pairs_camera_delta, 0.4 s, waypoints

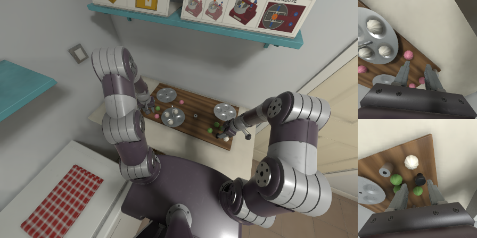R 273 87 756, -24 39 89, -51 73 -46, 50. L -196 -57 796, -2 42 91, -99 10 -7, 40. Base. Head 18 57. Camera 766, 0 -54 -84

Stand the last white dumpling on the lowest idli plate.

R: position x=+53 y=+18 z=-3 rotation rx=-0.3 ry=-1.0 rz=-2.5 | L: position x=+0 y=+0 z=+0 rotation rx=+0.1 ry=-0.1 rz=+0.0 | base forward=+0 left=+0 turn_left=+0.0
